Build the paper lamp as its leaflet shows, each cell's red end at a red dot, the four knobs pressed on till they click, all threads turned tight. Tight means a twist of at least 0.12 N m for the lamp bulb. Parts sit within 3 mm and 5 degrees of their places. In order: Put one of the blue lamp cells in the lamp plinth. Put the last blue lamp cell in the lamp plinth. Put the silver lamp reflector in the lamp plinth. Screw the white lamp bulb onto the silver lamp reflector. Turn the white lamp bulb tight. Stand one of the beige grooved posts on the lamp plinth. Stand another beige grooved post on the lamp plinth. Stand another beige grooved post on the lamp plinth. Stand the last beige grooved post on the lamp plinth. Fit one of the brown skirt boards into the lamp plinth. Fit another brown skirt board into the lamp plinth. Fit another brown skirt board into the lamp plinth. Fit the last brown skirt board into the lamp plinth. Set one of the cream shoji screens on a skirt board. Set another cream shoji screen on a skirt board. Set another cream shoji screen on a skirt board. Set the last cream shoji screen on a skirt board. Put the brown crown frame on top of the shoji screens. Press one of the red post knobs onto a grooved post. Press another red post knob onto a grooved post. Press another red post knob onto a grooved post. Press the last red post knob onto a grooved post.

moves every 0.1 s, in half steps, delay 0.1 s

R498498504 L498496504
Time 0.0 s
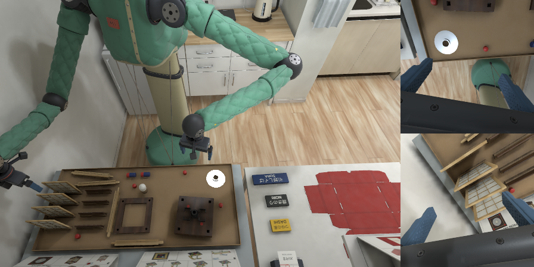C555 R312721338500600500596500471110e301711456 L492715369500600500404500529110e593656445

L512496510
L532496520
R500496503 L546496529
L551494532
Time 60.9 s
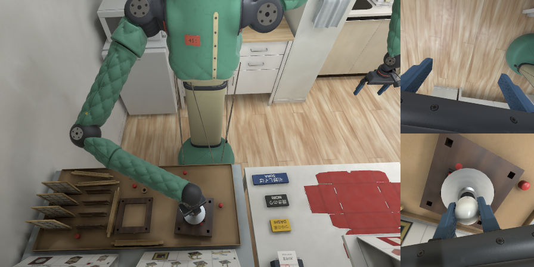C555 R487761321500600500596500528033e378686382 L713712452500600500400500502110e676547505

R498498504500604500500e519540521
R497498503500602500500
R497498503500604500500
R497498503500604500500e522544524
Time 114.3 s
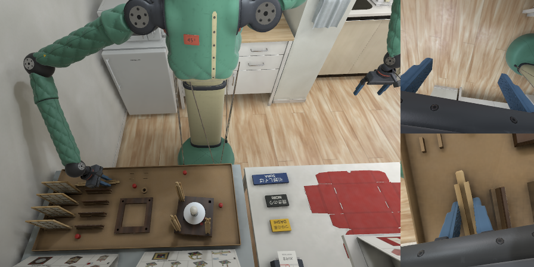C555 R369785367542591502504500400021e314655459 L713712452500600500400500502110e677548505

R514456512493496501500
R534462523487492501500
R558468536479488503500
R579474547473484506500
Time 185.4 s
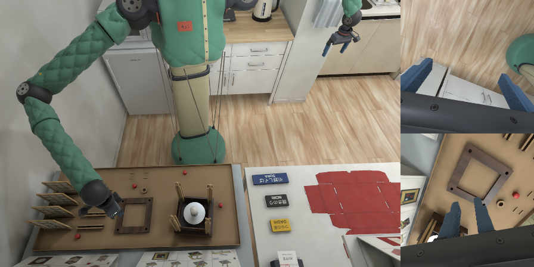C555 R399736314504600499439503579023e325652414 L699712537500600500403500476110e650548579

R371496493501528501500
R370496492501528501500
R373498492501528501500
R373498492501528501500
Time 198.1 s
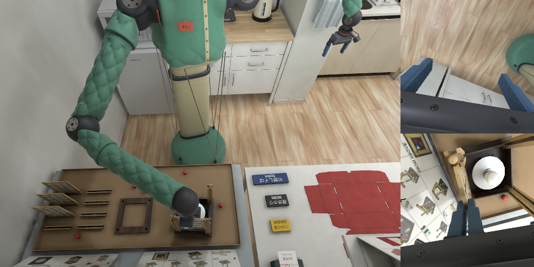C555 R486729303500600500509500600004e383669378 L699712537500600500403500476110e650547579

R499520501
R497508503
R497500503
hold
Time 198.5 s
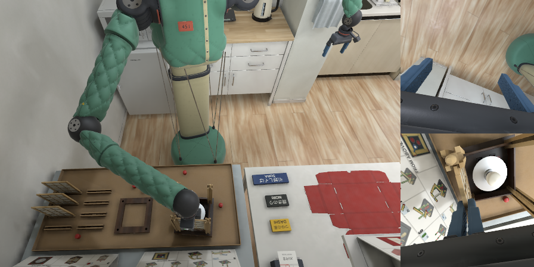C555 R486731303500600500509500600004e383670378 L699712537500600500403500476110e650547579

hold
R497498500
hold
R497498503
hold
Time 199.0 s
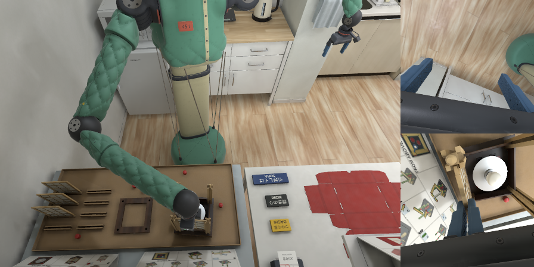C555 R486731303500600500509500600004e383670378 L699712537500600500403500477110e650547579

R499496501
hold
hold
hold
R496498501500500500513
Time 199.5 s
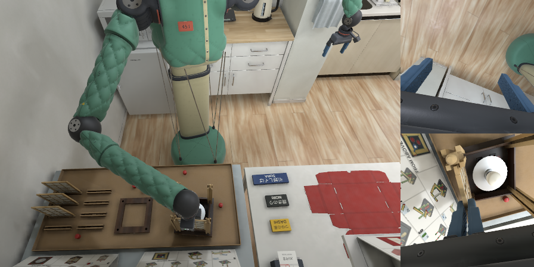C555 R486731303500600500509500600004e383670378 L699712537500600500403500477110e650547579

hold
hold
hold
R497492503
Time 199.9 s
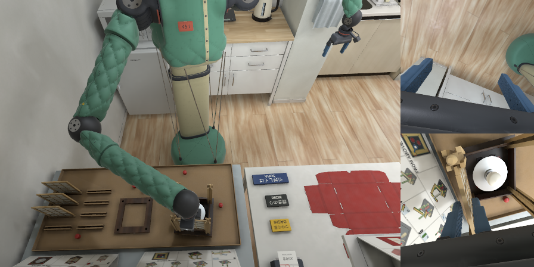C555 R486731303500600500509500600017e383670378 L699712537500600500403500476110e650547579

R498472504
R498454504500500500506
R493448504
R480454505
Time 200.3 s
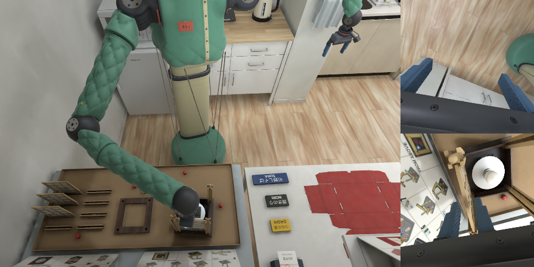C555 R485724304500600500509500600023e382668377 L699712537500600500403500477110e650547579

R452466506500498500500
R420478508
R393490511
R378496515500498500500e415482537
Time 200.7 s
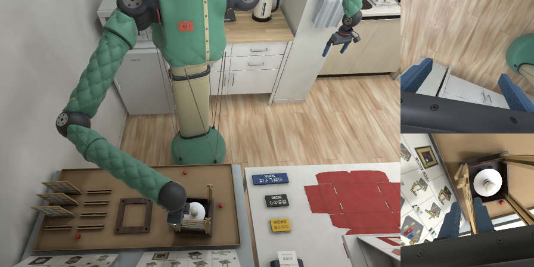C555 R470719305500600500508500600023e369665382 L699712537500600500403500477110e650547579

R373502516e412478543
R371504516501498499500
R372504514501498499500
R372504514500498500500
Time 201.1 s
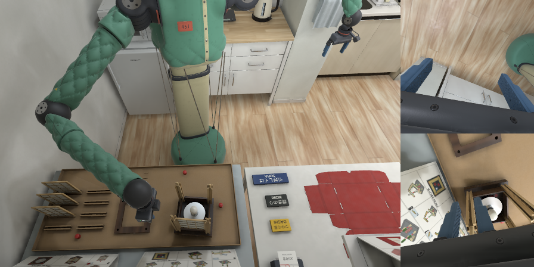C555 R443720309500600500506500600023e348660394 L699711537500600500403500476110e650548579

R372506514500498500500
R372506514500498500500
R369504514500498500500
R371504516500498500500e438462551
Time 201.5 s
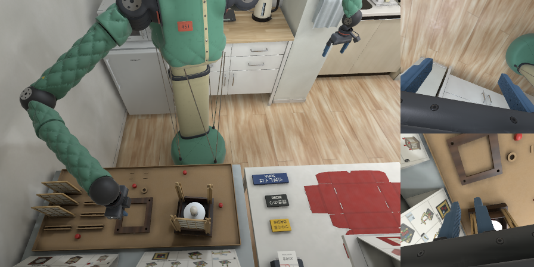C555 R415722312500600500505500600023e332654407 L699712537500600500403500476110e650548579

R371506516500498500500
R373504513500498500500
R372506514500498500500
R373506516500498500500
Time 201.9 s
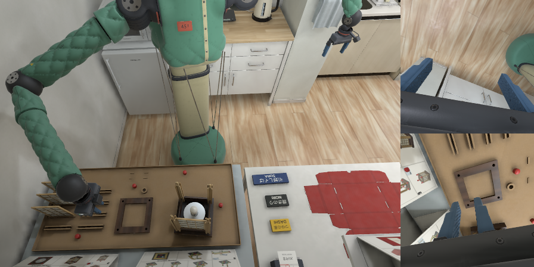C555 R387723315500600500503500600023e319645420 L699711537500600500403500477110e650548579

R373504516500498500500
R371504516500498500500
R372504514
R369506514500498500500
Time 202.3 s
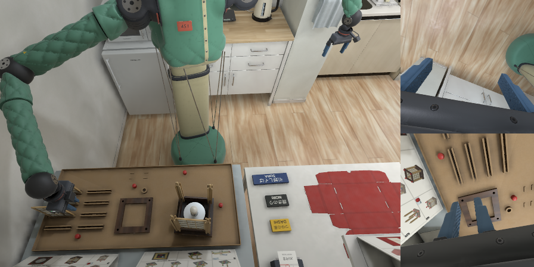C555 R360725319501600500502500600023e311638431 L699711537500600500403500477110e650548579

R371506516
R375508515501498501500
R375516515
R383530515499498501500
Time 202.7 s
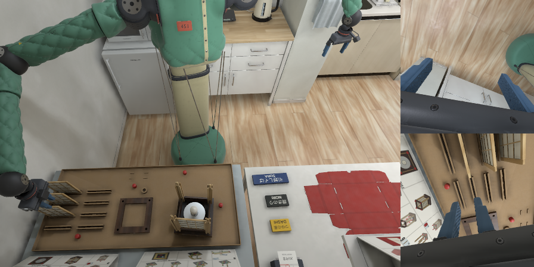C555 R332728322500600501500499600023e306633438 L699711537500600500403500476110e650548579

R410546512499496501500
R437558509e506512492
R470554506
R491540502
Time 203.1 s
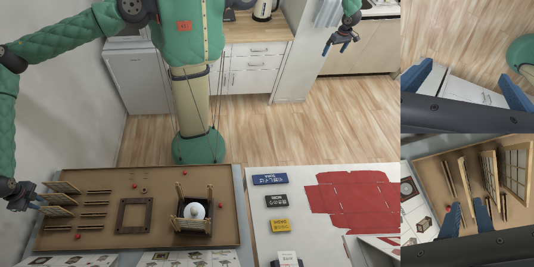C555 R317739323500600501498499600023e307634439 L698711537500600500403500476110e650548579

R500522503
hold
hold
R501496504
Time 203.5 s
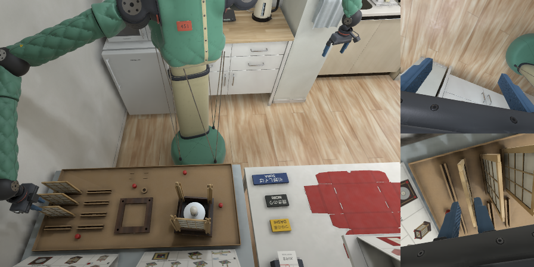C555 R317742324500600500498500600023e307635438 L699711537500600500403500477110e650548579

hold
hold
hold
R503496500
hold
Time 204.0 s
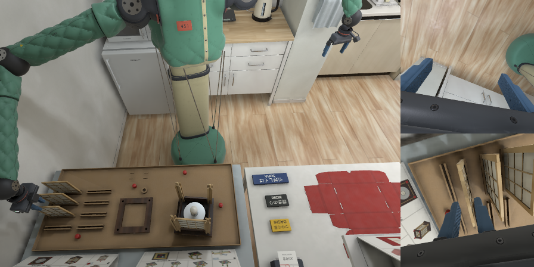C555 R318742323500600500498500600023e307635438 L699711537500600500403500477110e650548579

hold
R500498503
R500508503
R500518503499500499500
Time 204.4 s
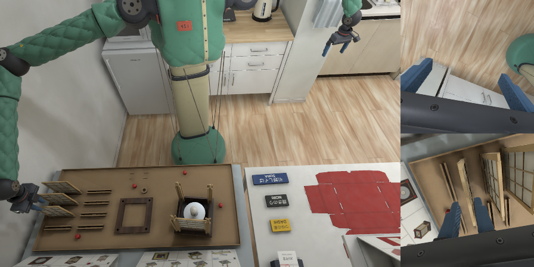C555 R318744324500600500498500600023e307636438 L699711537500600500403500476110e650548579

R500524503
R500526503
R501526501
R501522501
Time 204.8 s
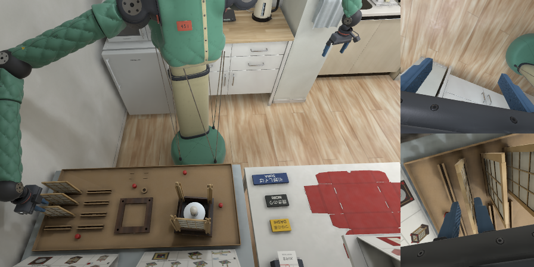C555 R318749324500600500498500600023e308638437 L699711537500600500403500476110e650548579

R500510503
hold
R500496503
R500496503500500500476
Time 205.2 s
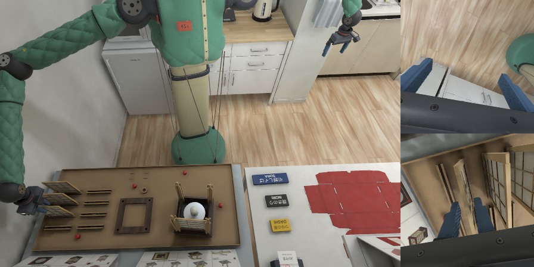C555 R318751324500600500498500600023e309639436 L699711537500600500403500477110e650548579

hold
hold
R501498501
hold
